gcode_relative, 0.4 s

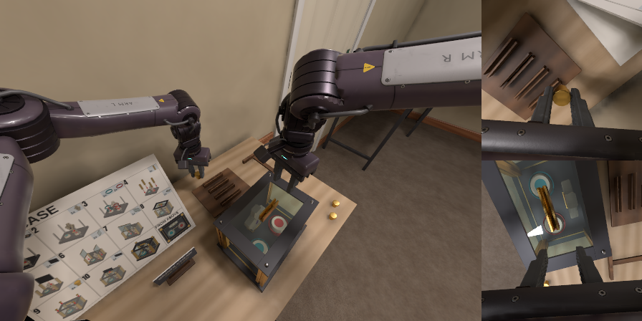R 433 -95 258, -1 0 -100, 78 62 0, 39. L 560 188 122, 0 0 -100, 7 100 0, 23. Base. Head 3 46. Camera 137 4 641, 69 4 -72, 5 -100 0

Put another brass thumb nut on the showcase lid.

T1 G91 G1 X23.8 Y-20.8 Z-2.2 A0.1 B0.1 C-6.7 S43.8
T2 G91 G1 X-70.8 Y-40.2 Z70.7 A-0.4 B0.1 C-11.1 S14.4
